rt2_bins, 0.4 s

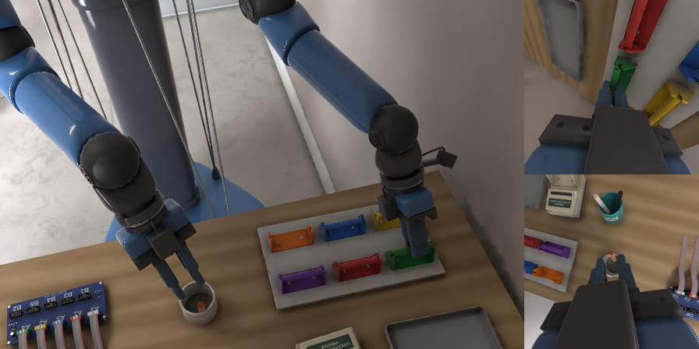R 505 -52 115, 51 20 -84, 27 -96 -6, 24. L 559 335 47, 53 9 -85, -85 11 -52, 9. Camera 849 -59 833, -55 21 -81, 37 93 -1

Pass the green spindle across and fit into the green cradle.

0 128 128 128 128 128 128 191 128 128 122 140 126 127 255
